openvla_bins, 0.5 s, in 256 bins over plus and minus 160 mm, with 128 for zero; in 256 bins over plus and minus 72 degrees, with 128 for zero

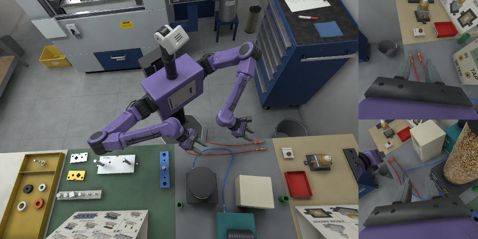R 116 147 912, 74 54 40, -41 84 -36, 36. L 392 88 1005, 80 46 39, -32 87 -38, 37. Base. Camera 1113, -11 -44 -89

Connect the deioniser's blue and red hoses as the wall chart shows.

128 128 128 128 128 128 98 137 146 157 123 118 97 101 128 128 128
